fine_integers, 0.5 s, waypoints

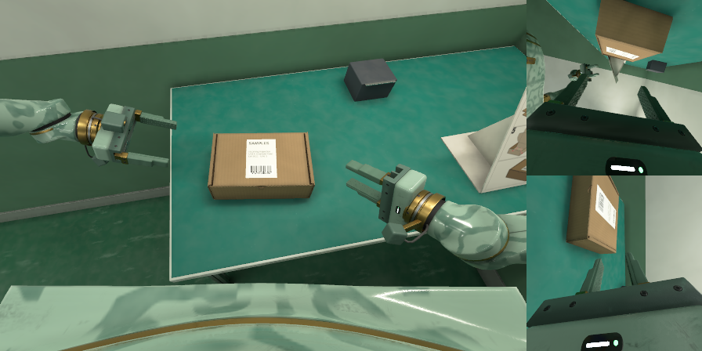R 364 -183 163, 70 60 -38, 30 24 93, 40. L 438 207 173, 1 -94 -34, 100 1 -1, 90. Base. Camera 119 0 594, 49 0 -87, 0 -100 0
36377,-18320,16282,9661,20706,13975,4029,43832,20741,17348,14425,14724,-10260,8995,0,0,0

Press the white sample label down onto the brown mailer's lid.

done
